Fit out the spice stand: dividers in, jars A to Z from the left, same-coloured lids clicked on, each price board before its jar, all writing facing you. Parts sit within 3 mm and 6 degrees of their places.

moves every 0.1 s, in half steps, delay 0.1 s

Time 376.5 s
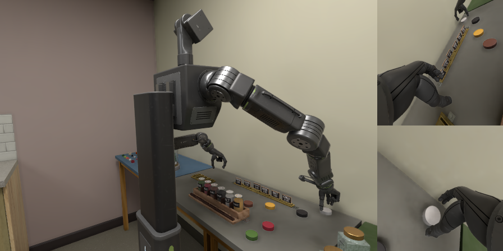C506 R651622472500600501583500556068t513499605i520579606m506580605r492534555l483532551e595528418 L540597547500600500400500493045t513490605i520432605m506432606r491466555l482467550e444556532

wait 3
R497510500t500504500i500498500m500496500l500501499
R497522500t500505500i500497500m500495500
R497528500i500497500m500495500
R497526500t500504500i500497500m500495500
R497516500t500504500i500497500m500495500
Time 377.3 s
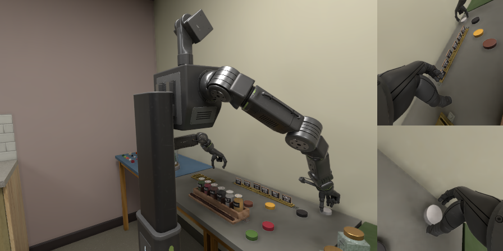C506 R651625472500600501583500556061t513503605i520577606m506575605r492534555l482533550e594530420 L541597546500600500400500493045t513490605i520432605m506432606r491466555l482467550e444556531

R497508500t500504500i500497500m500495500
Rt499504500i500497500m500495500
Rt499504500i500497500m500495500
Rt500504500i500496500m500495500
Rt500504500m500495500
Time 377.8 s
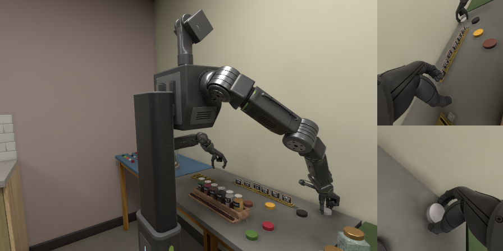C506 R651627472500600501583500556050t512508605i520573606m506568605r492534555l482533550e593531422 L541597546500600500400500493045t513490605i520432605m506432606r491466555l482467550e444556531

Rt500504500i500496500m500495500
Rt500499500i500496500m499500500
Ri500496500m500501500
Ri500495500
Ri500495500
